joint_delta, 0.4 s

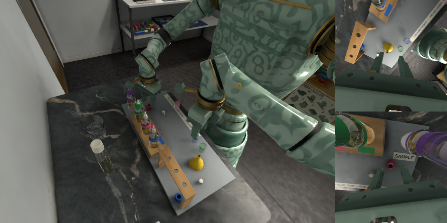R joints 45 30 -56 103 91 -124 78, 434 -152 59, 0 0 -100, 36 -93 0, 45. L joints 79 42 -80 123 116 -117 49, 390 154 187, 0 0 -100, -94 -35 0, 41. Torso joints 322. Base. Camera 645 369 607, -35 -57 -74, -88 47 6

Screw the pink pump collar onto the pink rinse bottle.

R494497500493488508490500 B500500500
